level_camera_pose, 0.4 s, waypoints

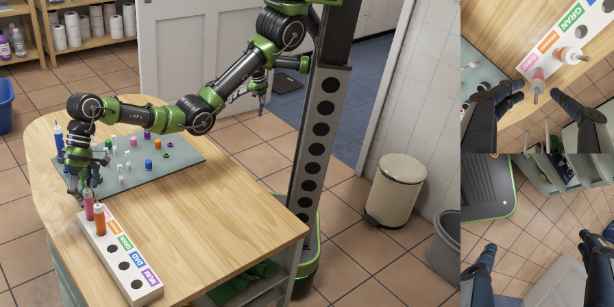R 140 1047 1794, -36 93 4, -92 -37 11, 126, tips 0 -75 146, 12 74 147, -12 74 147. L -344 838 941, 2 100 5, -24 5 -97, 40, tips 0 29 145, 12 -28 147, -12 -28 147. Base. Camera 1806, 4 59 81, 100 -6 0
R535762699464593504408463511126t500500500i500500500m500500500 L414709485502600505476505403040t500500500i500500500m500500500 B500500500

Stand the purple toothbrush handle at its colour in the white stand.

L392692513500600505502505400040
